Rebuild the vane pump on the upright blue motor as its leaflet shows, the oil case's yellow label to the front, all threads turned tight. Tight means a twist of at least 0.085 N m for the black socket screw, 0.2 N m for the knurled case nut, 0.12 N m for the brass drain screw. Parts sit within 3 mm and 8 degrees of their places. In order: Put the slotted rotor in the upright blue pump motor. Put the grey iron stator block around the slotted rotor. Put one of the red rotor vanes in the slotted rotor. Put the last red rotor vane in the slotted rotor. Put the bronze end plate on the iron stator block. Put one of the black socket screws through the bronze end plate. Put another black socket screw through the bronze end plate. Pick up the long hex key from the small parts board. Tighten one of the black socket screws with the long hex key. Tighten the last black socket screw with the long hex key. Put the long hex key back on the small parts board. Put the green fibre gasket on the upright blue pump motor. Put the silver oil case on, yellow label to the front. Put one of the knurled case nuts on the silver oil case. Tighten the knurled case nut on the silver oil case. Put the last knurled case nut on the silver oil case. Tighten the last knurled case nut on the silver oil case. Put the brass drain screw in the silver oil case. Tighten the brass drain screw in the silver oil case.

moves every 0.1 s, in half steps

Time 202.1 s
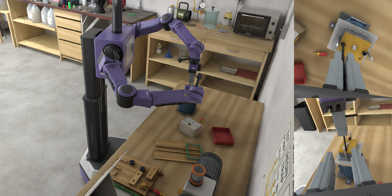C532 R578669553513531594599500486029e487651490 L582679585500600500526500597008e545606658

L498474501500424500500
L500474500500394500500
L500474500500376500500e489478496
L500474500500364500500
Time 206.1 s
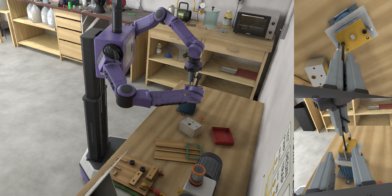C532 R578669553514531594599500485029e487650490 L582678585500600500595500532008e535595648

hold
hold
hold
L500500500500530500500
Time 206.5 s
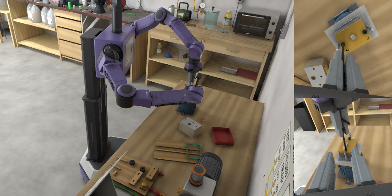C532 R578669553514531594599500485029e487650490 L582679585500600500595500532008e535596648

L500500500500564500500
L500500500500604500500
L501500502500626500500
L500500503498638501500e514510517
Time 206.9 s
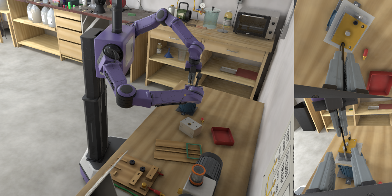C532 R578669553514531594599500485029e487650490 L582679585500600501596500471008e537597650

L500500503498642501500
L498502501500644500500
L500502500500644500500
L500502500500644500500
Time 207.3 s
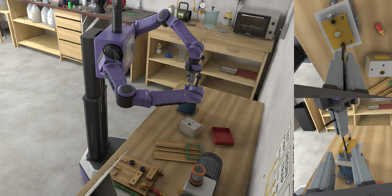C532 R578669553514531594599500485029e487650490 L582679585500600500550500413008e540599653

L500500500500644500500
L500500500500644500500e508508509
L500500500500646500500
L500500500498646501500
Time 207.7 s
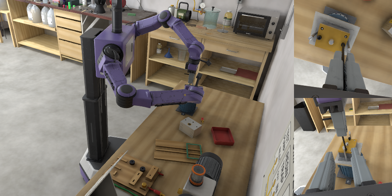C532 R578669553514531594599500485029e487650490 L582679585500600500466501406008e542601655

L500500500498644501500
L500500500498644501500
L501500502500644500500e505508503
L500500500500644500500
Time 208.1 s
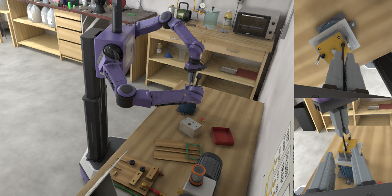C532 R578669553514531594599500485029e487650490 L582679585500600500403500476008e543603656

L500500500500644500500
L500500500500644500500
L500500500500646500500
L500500500498646501500
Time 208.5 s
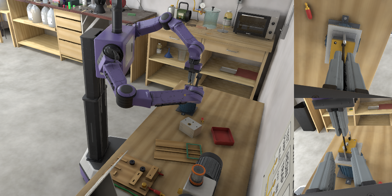C532 R578669553514531594599500485029e487650490 L582679585500600500419500558008e544605657

L498500501500644503500e503504500
L498500501501644502500
L498500501500642500500
L500500500500628500500
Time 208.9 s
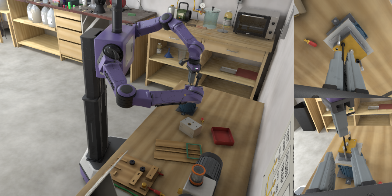C532 R578669553514531594599500485029e487650490 L582679585500600500492500600008e545606658

L500500500500604500500
L500494500500556500500
L500486500500508500500
L500478500500458500500
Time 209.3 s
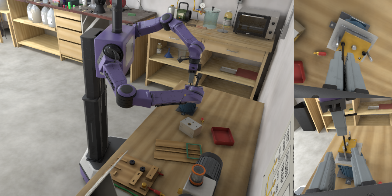C532 R578669553514531594599500485029e487650490 L583678585500600500521500598008e545606658

L500474500500424500500
L498474501500394500500
L500474500500374500500e488480495
L500474500500364500500
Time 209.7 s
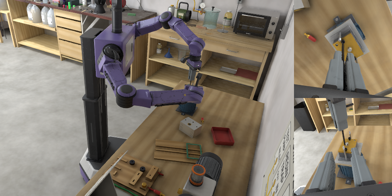C532 R578669553514531594599500485029e487650490 L582674585500600500459500591008e544604658

L500474500500360500500
L500480500500360500500
L498490501500360500500
L498498501502360499500
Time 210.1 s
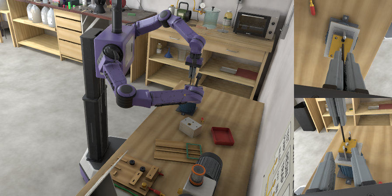C532 R578669553514531594599500485029e487651490 L582671585500600500405500530008e542601657

L500500500502358499500e489486493
L500500500502358499500
L500500500499358498500
L500500500499360498500
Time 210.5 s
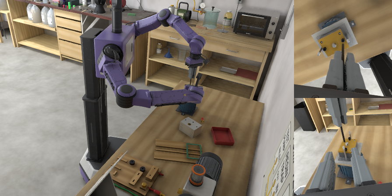C532 R578669553514531594599500485029e487650490 L582671585500600500414500448008e541599656

L500500503500360500500
L501498502500358500500e488488489
L500498500500358500500
L500498500502358499500
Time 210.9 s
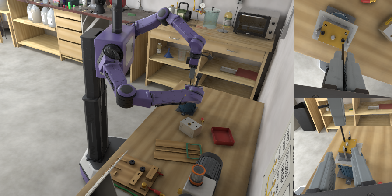C532 R578669553514531594599500485029e487651490 L582671585500600500483500402008e539597655

L497500500502360499500
L498500501502358499500
L500500500500358500500
L500500500500358500500e486486486
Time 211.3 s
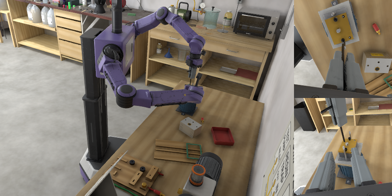C532 R578669553514531594599500485029e487651490 L582671585500600500563500422008e538596653

L500500500500360500500
L500502500500360500500
L498504501500362500500
L498506501500374500500e483490483
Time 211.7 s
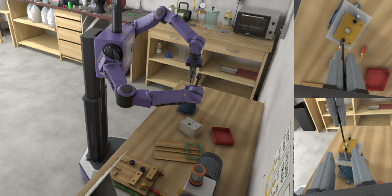C532 R578669553514531594599500485029e487650490 L582671585500600500600500494008e535594651

L500506500500396500500
L500504500500434500500
L500502500500468500500
hold
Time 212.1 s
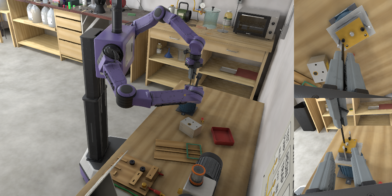C532 R578669553514531594599500485029e487650490 L582672585500600500595500532008e533593648

hold
hold
L500504500
L500512500500498500500
L501520502
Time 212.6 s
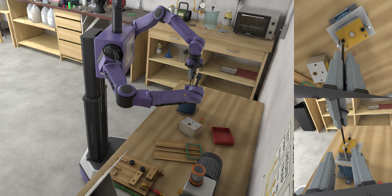C532 R578669553514531594599500485029e487650490 L582673585500600500595500533008e533593648

L501524502
L500522500
L500518500
L500514500
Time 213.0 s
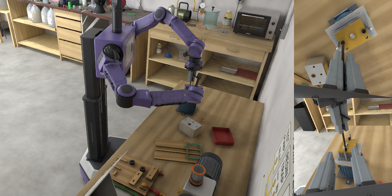C532 R578669553514531594599500485029e487650490 L582677585499600500594500533008e534594648

L500512500
L500512500
L498510501
hold
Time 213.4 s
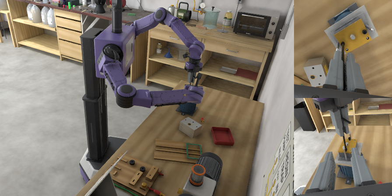C532 R578669553514531594599500485029e487650490 L582679585500600500594500533008e535595648

hold
L500500500
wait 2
L500500500500532500500
L498500501500566500500
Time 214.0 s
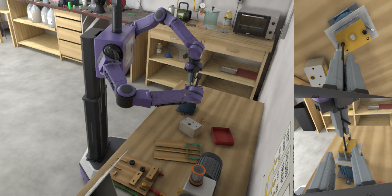C532 R578669553514531594599500485029e487650490 L582679585500600500595500530008e535596648

L498500501500604500500
L500500503500626500500
L501500502500638500500e514510514
L501500502500642500500
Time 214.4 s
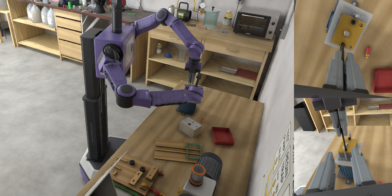C532 R578669553514531594599500485029e487650490 L582679585500600500593500462008e538597651

L500500500500644500500
L500500500500644500500
L500500500498644501500
L500500500498644501500e511512509
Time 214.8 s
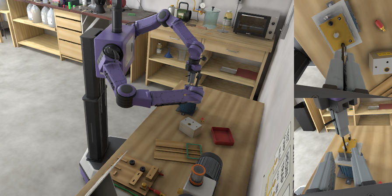C532 R578669553514531594599500485029e487650490 L582679585500600501531501405008e540600653

L500500500498646501500
L500500500500646500500
L500500500500644500500
L500500500500644500500
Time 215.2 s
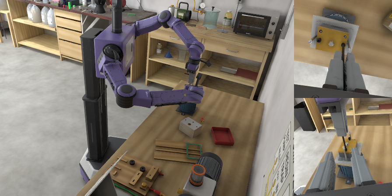C532 R578669553514531594599500485029e487650490 L582679585500600501447500415008e542602655

L500500500498644501500
L500500500498646501500e505506506
L500500500498644501500
L498500501500644500500
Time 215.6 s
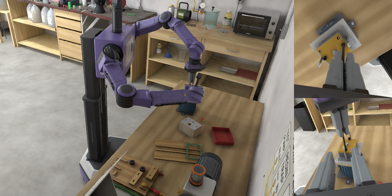C532 R578669553514531594599500485029e487650490 L583679585500600500401500486008e543603656

L498500501500644500500
L498500501500646500500
L500500500500646503500
L500500500501644502500
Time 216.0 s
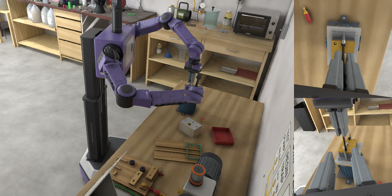C532 R578669553514531594599500485029e487650490 L582679585500600500425500567008e544605657

L500500500500644500500e503504500
L500500500500642500500
L500500500498628501500
L500500500500604500500
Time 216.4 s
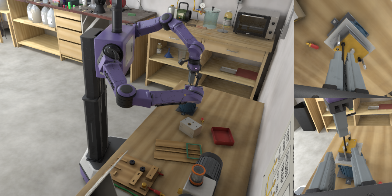C532 R578669553514531594599500485029e487650490 L582679585500600500500500600008e545606658

L501494502500556500500
L498486501500508500500
L498478501500458500500
L497474500500426500500
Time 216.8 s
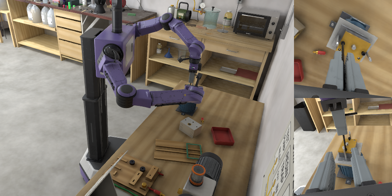C532 R578669553514531594599500485029e487650490 L583678585500600500517500599008e545605658

L500474500500398500500
L500474500500382500500e489480493
L501472502500372500500
L500474500500368500500
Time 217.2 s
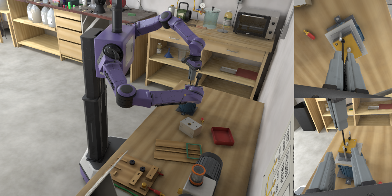C532 R578669553514531594599500485029e487650490 L582674585500600500461500592008e543602657

L500480500500366500500
L500490500502364499500
L500498500502364499500
L500500500502366499500e491490495
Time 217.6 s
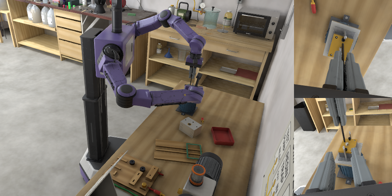C532 R578669553514531594599500485029e487650490 L583671585500600500403500526008e542601657

L498500501499366498500
L498500501499366498500
L498500501499364498500
L501500502500364500500e489488491
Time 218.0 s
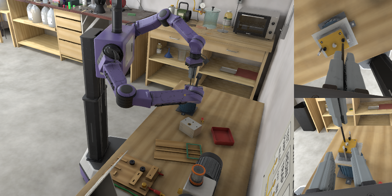C532 R578669553514531594599500485029e487650490 L582671585500600500410500457008e541599656

L500500500500366500500
L500498500500366500500
L499498498500366500500
L500500500502364499500
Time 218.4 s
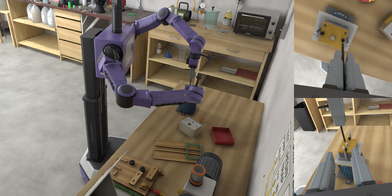C532 R578669553514531594599500485029e487650490 L582671585500600500479500402008e539597655

L500502500500364500500e488490486
L500504500500368500500
L498506501500382500500
L498506501500402500500
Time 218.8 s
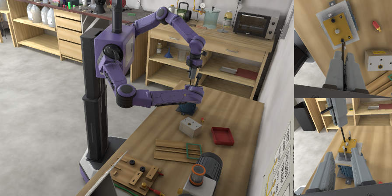C532 R578669553514531594599500485029e487650490 L582671585500600500555500416008e537595653

L500504500500436500500
hold
L501500502
hold
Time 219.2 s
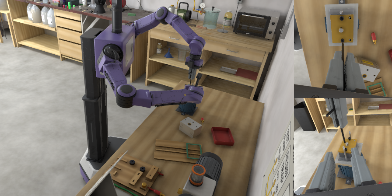C532 R578669553514531594599500485029e487650490 L582672585500600500576500435008e537595652

L498500501500500500500
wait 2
L500506500500496500500
L499514498500492500500
L499522498500492500500
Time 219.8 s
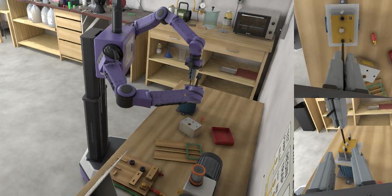C532 R578669553514531594599500485029e487650490 L582673585500600500577500436008e537595652

L499524498
L500522500
L498518501
L498516501
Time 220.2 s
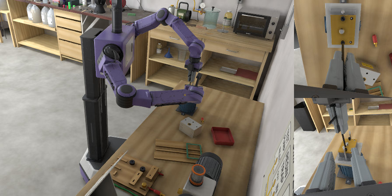C532 R578669553514531594599500485029e487650490 L582677585500600500578500438008e538597652

L500512500
L500512500
L500510500
hold
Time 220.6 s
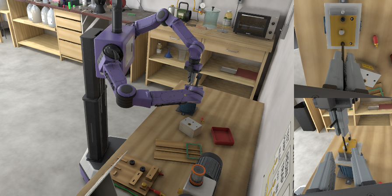C532 R578669553514531594599500485029e487650490 L582679585500600500578500438008e538598651

hold
hold
L500500500500530500500
L500500500500564500500e501502502
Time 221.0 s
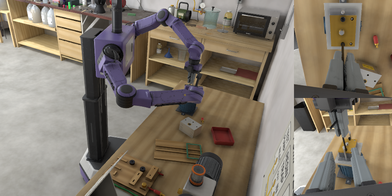C532 R578669553514531594599500485029e487650490 L582680585500600500576500435008e539598652

L500500500500600500500
L500500503500620500500
L500500503500632500500
L501500502500638500500
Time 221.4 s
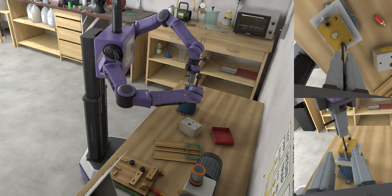C532 R578669553514531594599500485029e487650490 L582680585500600500520500402008e540600653

L500500500500640500500
L500500500500640500500e509510508
L500500500498640501500
L500500500498636501500
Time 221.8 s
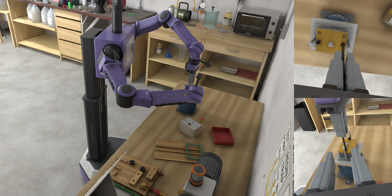C532 R578669553514531594599500485029e487650490 L582680585500600501449501414008e542602655

L500500500498622501500
L500500500500604500500
L500500500500580500500
L500500500500560500500
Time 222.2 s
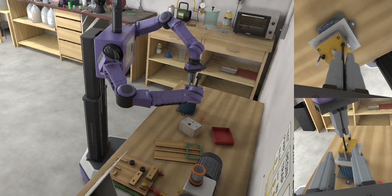C532 R578669553514531594599500485029e487650490 L582680585500600500404500474008e543603656

L500500500500536500500
hold
hold
hold
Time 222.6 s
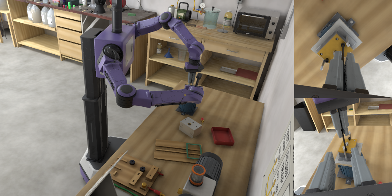C532 R578669553514531594599500485029e487650490 L582680585500600500401500489008e543604656

L500500500500514500500e496496498
L500500500500528500500
L500500500500538500500
L498500501500540500500
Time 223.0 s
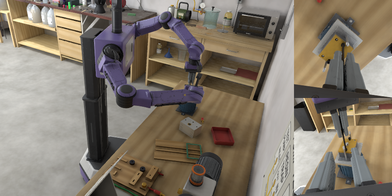C532 R578669553514531594599500485029e487650490 L582680585500600501400500499008e543603656

L498500501498540501500
L500500500498542501500
L501500502500542500500
L501500502500540500500
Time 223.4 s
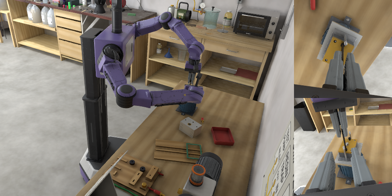C532 R578669553514531594599500485029e487650490 L582680585500600500403500523009e544604656

L500500500500528500500
hold
hold
hold
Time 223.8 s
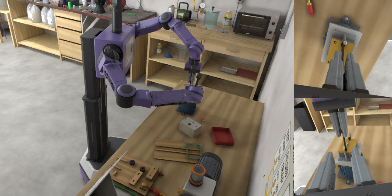C532 R578669553514531594599500485029e487650490 L582680585500600500407500537009e544604657

L500500500500510500500
L500500500500520500500
L500500500498526501500
L498500501498526501500
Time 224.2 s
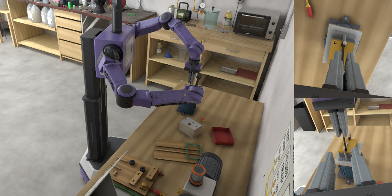C532 R578669553514531594599500485029e487650490 L582680585500600500411500545009e544604657

L498500501498518501500
hold
hold
hold
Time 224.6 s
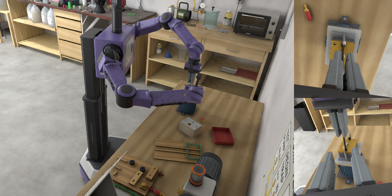C532 R578669553514531594599500485029e487650490 L582680585500600500414500551009e544605657

L501500502500488500500
L501500502500476500500
L501500502500464500500
L498500501500462500500
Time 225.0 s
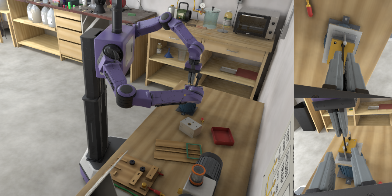C532 R578669553514531594599500485029e487650490 L582680585500600500408500538009e544605657

L498500501500472500500
hold
hold
hold
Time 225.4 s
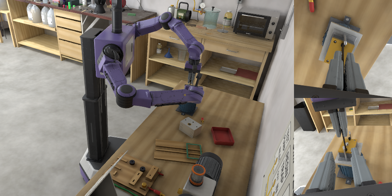C532 R578669553514531594599500485029e487650490 L582680585500600500405500530008e544604657

L500480500
L500464500500496500500
L503450503500478500500e487472497
L502454506500454500500
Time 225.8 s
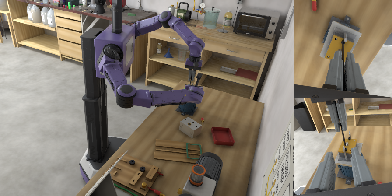C532 R578669553514531594599500485029e487650490 L582674585500600500403500523008e543602657

L505468509500432500500
L506482510500420500500
L506492510500424500500
L506496510502430499500
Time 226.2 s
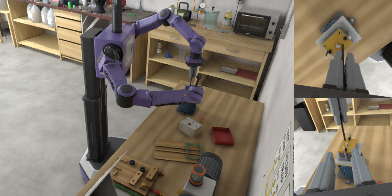C532 R578669553514531594599500485029e487650490 L583671587500600500402500479008e542599658

L506496510502422499500
L506496513500406500500
L506496513500390500500e491488502
L507496515500384500500e490486501
